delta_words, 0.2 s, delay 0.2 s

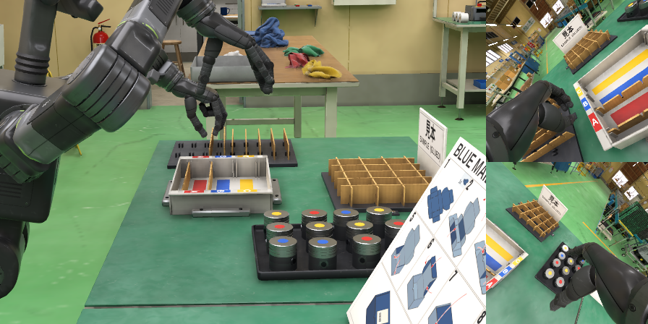R -21 212 1322, 0 100 0, 98 0 18, 96, tips 15 -12 123, 21 106 124, 4 106 125, -13 107 122, -28 104 102. L -87 386 1753, 19 98 3, -98 19 4, 13, tips 15 -33 125, 23 -61 125, 6 -61 125, -10 -40 66, -21 -39 60. Base. Camera 486, 0 26 97, 100 2 0

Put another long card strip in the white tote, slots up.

R right 0 L left 4 down 2 away 106 tipnear 1 cw 1 tipright 6 close 1t500500500i500500500m500500500r500500501l500500499 B500500500
